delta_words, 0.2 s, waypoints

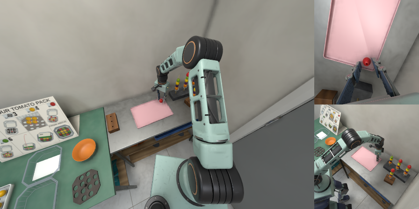R 36 671 576, 0 100 0, -84 0 55, 40. Camera 716, 0 79 61, 100 0 0

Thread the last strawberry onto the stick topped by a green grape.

R down 13 tipaway 0
